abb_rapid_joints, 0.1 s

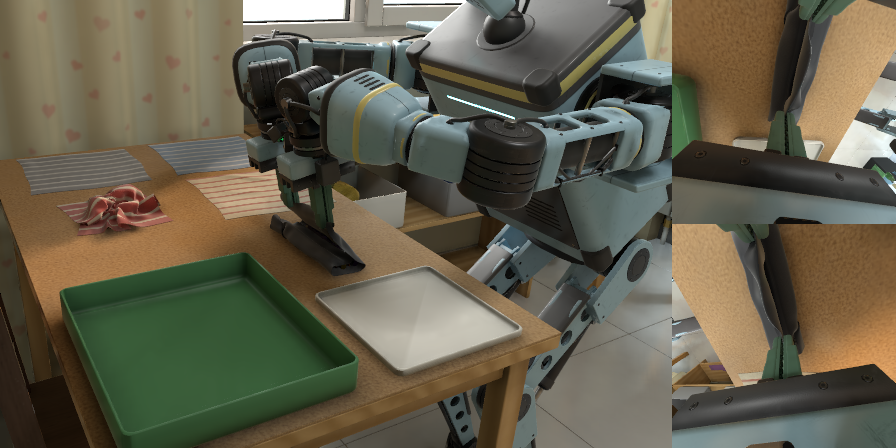R joints 126 30 -88 97 102 -95 -21, 495 -116 75, -18 2 -98, 98 -1 -18, 2. L joints 123 10 -83 83 98 -101 -17, 499 4 83, -19 2 -98, -98 1 19, 2. Torso joints 283. Base. Camera 1028 847 506, -50 -77 -40, -85 53 5
T_ROB_R: MoveAbsJ [126.0,30.0,-88.0,97.4,101.6,-95.2,-21.1], vmax, fine, tool0;
T_ROB_R: g_MoveTo 1.9;
T_ROB_L: MoveAbsJ [123.3,10.4,-82.8,83.0,97.8,-100.7,-16.9], vmax, fine, tool0;
T_ROB_L: g_MoveTo 2.0;
Set_torso [282.6];
Set_base [0.0,0.0,0.0];

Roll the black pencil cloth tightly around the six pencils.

T_ROB_R: MoveAbsJ [125.9,28.9,-88.7,94.4,101.9,-95.3,-23.1], vmax, fine, tool0;
T_ROB_R: g_MoveTo 0.5;
T_ROB_L: MoveAbsJ [123.7,9.5,-84.4,79.0,99.1,-100.1,-20.0], vmax, fine, tool0;
T_ROB_L: g_MoveTo 0.0;
Set_torso [278.9];
